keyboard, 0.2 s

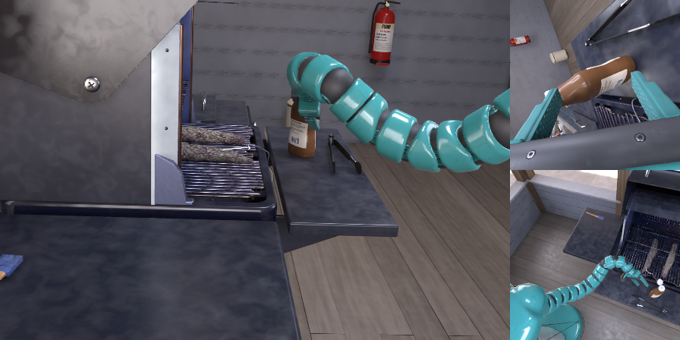R 174 382 1551, 25 56 79, -7 82 -56, 83. Camera 543, 2 33 94, 100 -6 0

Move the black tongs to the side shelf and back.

> d8 f10 e4 j7 z3
